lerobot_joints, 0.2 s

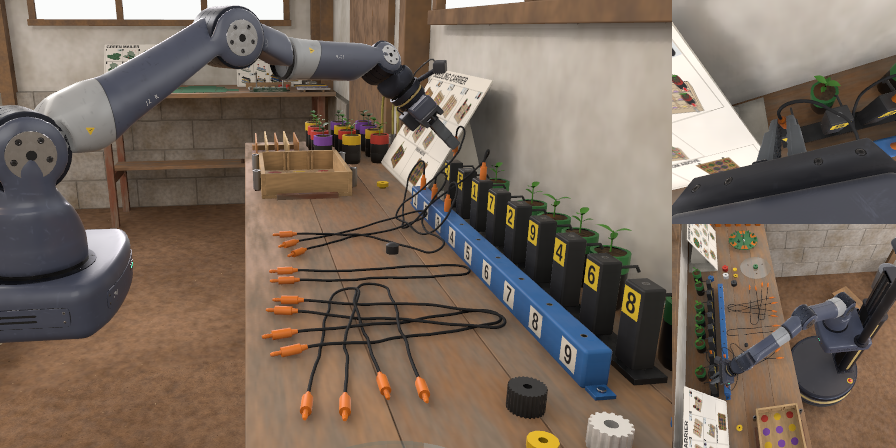R joints -31 71 23 -28 50 42, 790 345 146, 70 0 -71, 1 -100 0, 11. Torso joints 484. Base. Camera 391 -924 373, 12 95 -30, 99 -12 0
{"j1.pos": -30.9, "j2.pos": 70.8, "j3.pos": 22.8, "j4.pos": -27.9, "j5.pos": 49.6, "j6.pos": 41.6, "grip.pos": 10, "t1.pos": 484.4, "forward.pos": 0.0, "left.pos": 0.0, "turn_left.pos": 0.0}

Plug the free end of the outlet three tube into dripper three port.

{"j1.pos": -30.9, "j2.pos": 70.9, "j3.pos": 23.7, "j4.pos": -28.4, "j5.pos": 48.6, "j6.pos": 42.2, "grip.pos": 0, "t1.pos": 484.3, "forward.pos": 0.0, "left.pos": -0.1, "turn_left.pos": 0.0}
